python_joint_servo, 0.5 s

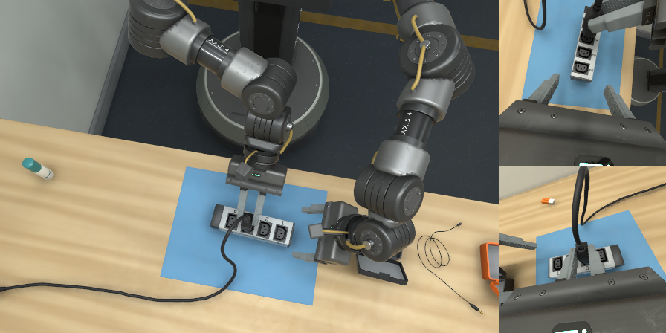R joints 106 -14 -102 64 -75 -29 -9, 693 73 104, 76 -4 -64, -6 -100 0, 21. L joints 109 16 -132 46 -42 66 -128, 701 191 88, -4 -55 -83, -100 6 1, 85. Torso joints 554. Camera 850 109 955, -30 -6 -95, -18 98 0
right.servo_j([1.845, -0.244, -1.783, 1.121, -1.303, -0.501, -0.160])
right.gripper.move(0.021)
left.servo_j([1.902, 0.286, -2.304, 0.810, -0.737, 1.147, -2.232])
left.gripper.move(0.085)
torso.move(0.554)

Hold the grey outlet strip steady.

right.servo_j([1.838, -0.244, -1.785, 1.120, -1.298, -0.505, -0.160])
right.gripper.move(0.000)
left.servo_j([1.899, 0.285, -2.305, 0.818, -0.737, 1.129, -2.232])
